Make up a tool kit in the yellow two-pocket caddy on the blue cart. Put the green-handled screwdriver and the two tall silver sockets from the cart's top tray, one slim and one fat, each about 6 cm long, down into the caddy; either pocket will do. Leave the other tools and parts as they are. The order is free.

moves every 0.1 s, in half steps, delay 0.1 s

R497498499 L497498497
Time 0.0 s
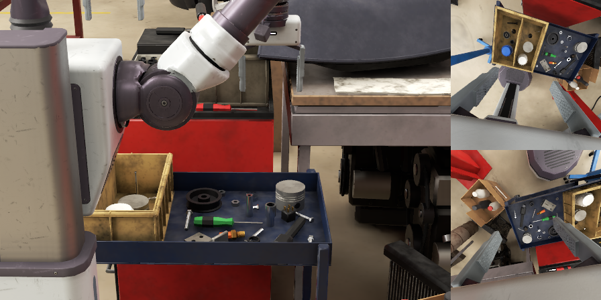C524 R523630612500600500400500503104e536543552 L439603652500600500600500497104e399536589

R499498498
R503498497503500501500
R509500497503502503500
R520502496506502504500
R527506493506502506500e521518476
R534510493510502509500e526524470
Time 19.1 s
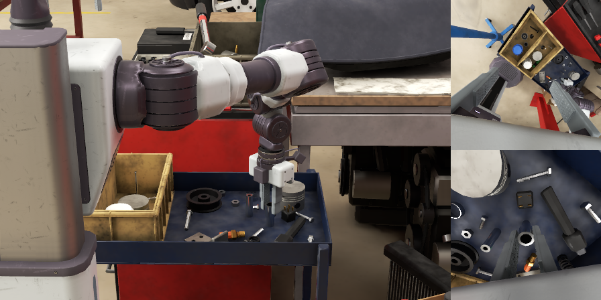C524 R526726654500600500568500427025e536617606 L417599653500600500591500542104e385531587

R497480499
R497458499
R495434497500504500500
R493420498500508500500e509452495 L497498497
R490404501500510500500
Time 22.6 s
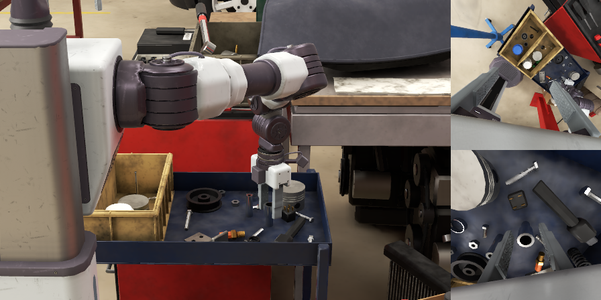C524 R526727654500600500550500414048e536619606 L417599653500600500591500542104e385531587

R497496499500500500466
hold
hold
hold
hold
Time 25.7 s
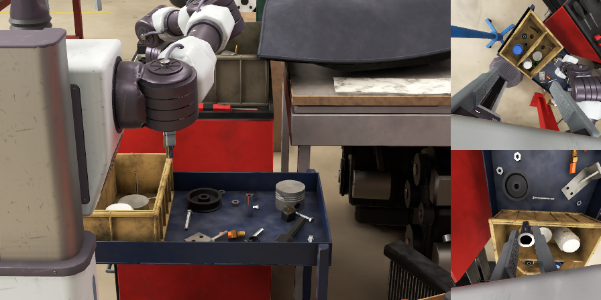C524 R462689675500600499526499403026e492596628 L417599653500600500591500542104e386531587

R454502513
R479500505501502502500
hold
hold
hold
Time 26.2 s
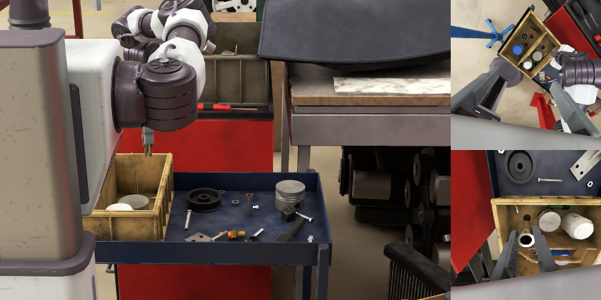C524 R451690679500600500523500403026e481599629 L417599653500600500591500542104e386531587

hold
hold
hold
hold
hold
R500512500
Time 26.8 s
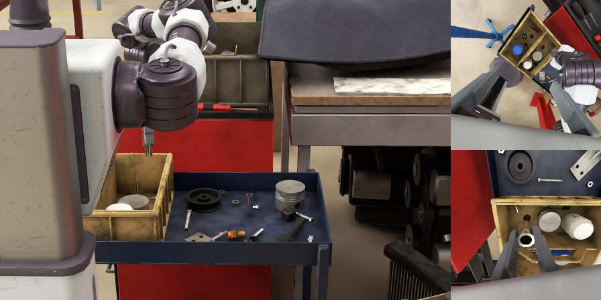C524 R451690679500600500523500403026e481598629 L417599653500600500591500542104e386531587

R499530504
R499550503
R499564498
R501568497
R501566497502500499500
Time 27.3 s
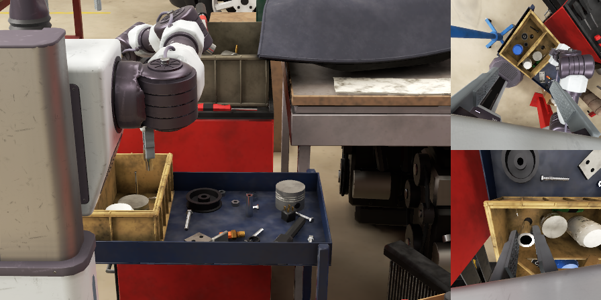C524 R451702680500600499523500403026e478606630 L416599653500600500591500542104e386531587

R499562498
R499560496
R499550496
R499544496
R501534497
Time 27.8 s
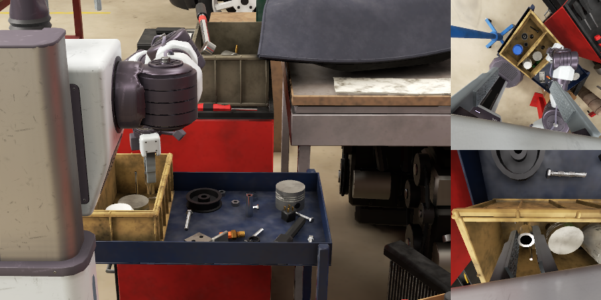C524 R451718680500600500523500403026e474618629 L416599653500600500591500542104e386531587

R501526497
R499522498
R501520496
R501512496
R501502496500500500511
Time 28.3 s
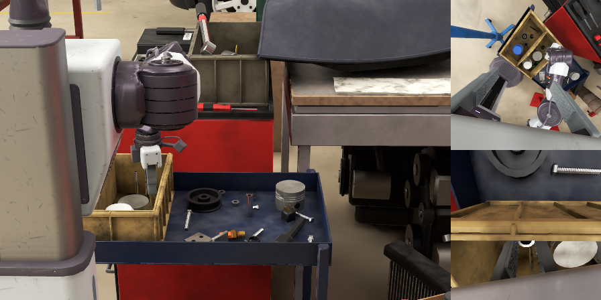C524 R451725680500600500523500403026e470624628 L416599653500600500591500542104e386531587

hold
hold
hold
hold
hold
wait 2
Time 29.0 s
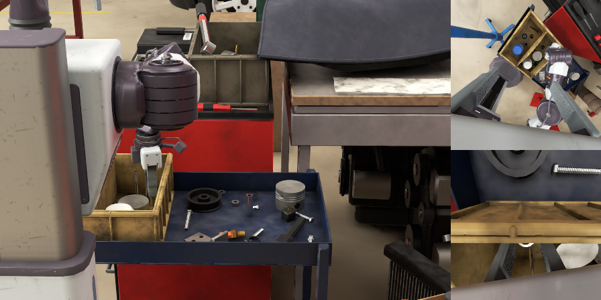C524 R451726680500600500523500403037e469625628 L416599653500600500591500542104e386531587

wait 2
R501480496
R501460496
R503432495
R502412493
R501398496500502500500e522426503
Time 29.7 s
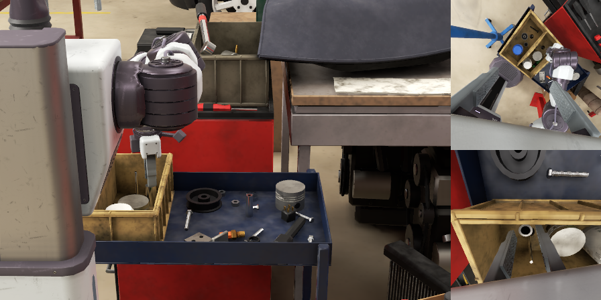C524 R451715680500600500523500403037e474619629 L416599653500600500591500542104e386531587

R504398494500504500500
R524410490500508500500
R547432484498510501500
R576470481498510501500
R595500476498510501500
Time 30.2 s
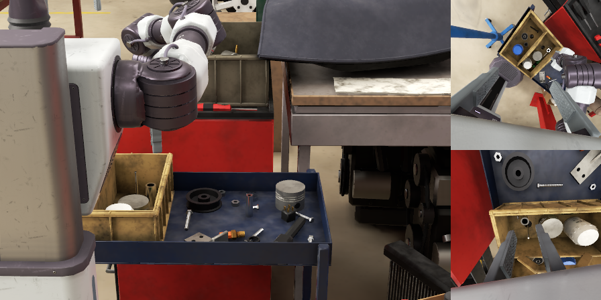C524 R457693678500600501517501401037e485601629 L416599653500600500591500542104e385531587

R603516474498512501500
R603516474500512500500
R603516474499510498500
R601518474499510498500
R599524475500510500500e558510472
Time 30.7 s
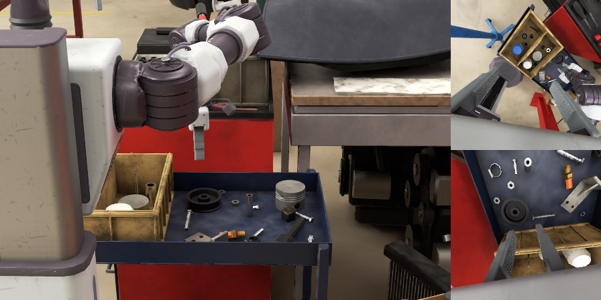C524 R485698672500600500507500400037e509602623 L417599653500600500591500542104e386531587

R597530476500510500500
R592532478500510500500
R582532481500510500500
R561526486
R539518489499504498500
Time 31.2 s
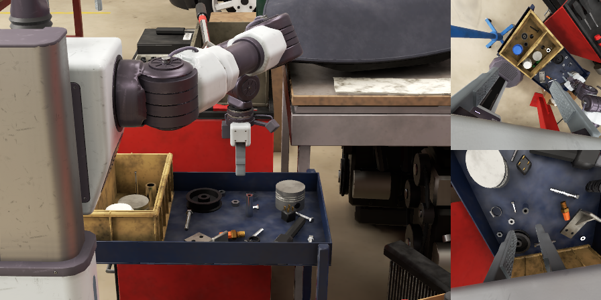C524 R510706668500600500498500400037e524606616 L417599653500600500591500542104e385531587

R517506494
R503500497
hold
hold
hold
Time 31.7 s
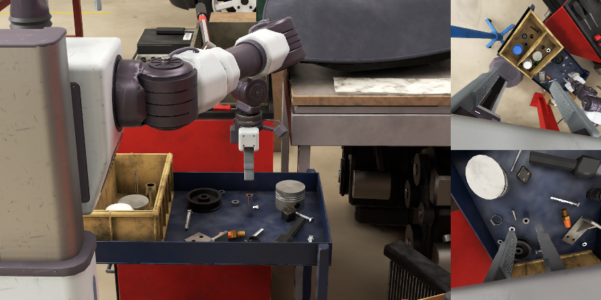C524 R513708667500600500497500400037e526608615 L417599653500600500591500542104e385531587

hold
R497496499
R496496499
hold
R497498499
hold
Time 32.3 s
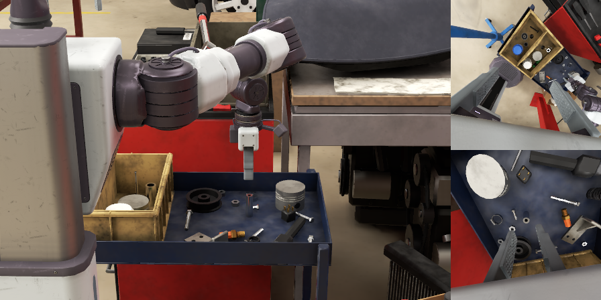C524 R513708667500600500497500400037e525608615 L417599653500600500591500542104e385531587

hold
R499510496
R501526496
R501540497
R501546497
R501546496
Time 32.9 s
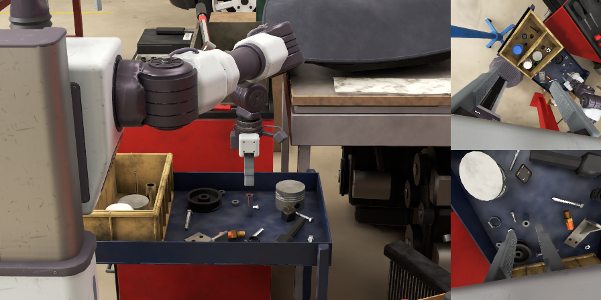C524 R513713667500600500497500400037e525611615 L417599653500600500591500542104e385531587

R499542498
R497534499
R497526497
R499520496
R499516498
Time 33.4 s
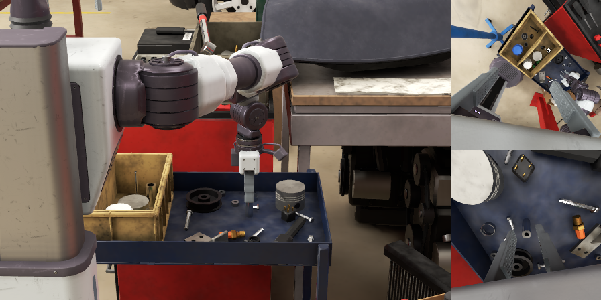C524 R513724667500600499497499400037e522618616 L417599653500600500591500542104e385531587

R497508499
R499502498
hold
R499498496502500499469
hold
